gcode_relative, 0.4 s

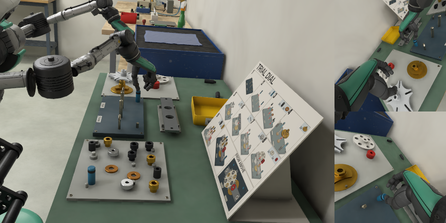R 622 159 67, -1 2 -100, 89 45 0, 22, tips 14 29 123, 24 66 126, 6 66 125, -10 40 66, -21 39 59. L 540 383 139, 0 0 -100, -89 45 0, 35, tips 15 -21 124, 23 -72 125, 6 -72 125, -10 -40 66, -22 -39 60. Base. Camera 576 -1062 505, 11 91 -40, 99 -8 9

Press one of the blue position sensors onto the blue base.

T1 G91 G1 X-8.8 Y-3.5 Z18.8 A0.0 B0.0 C0.0 S26.8
T1 M100 (thumb) 0.7 -3.1 0.9
T1 M100 (index) 0.0 1.1 0.0
T1 M100 (middle) 0.0 1.9 0.0
T2 G91 G1 X0.0 Y0.0 Z0.0 A0.0 B0.0 C0.0 S35.7
